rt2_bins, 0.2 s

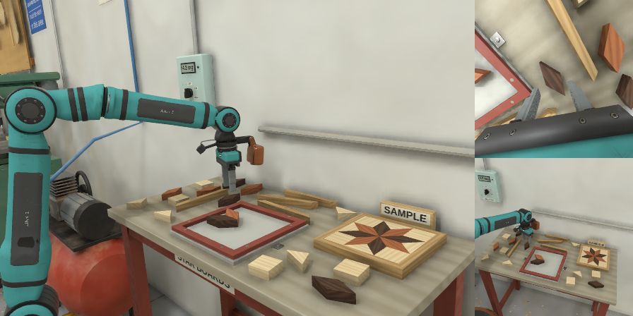R 701 69 914, 0 0 -100, -6 100 0, 55. Camera 397 -1138 1291, 26 94 -22, 96 -29 -7

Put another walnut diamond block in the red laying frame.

0 128 128 117 128 128 128 127
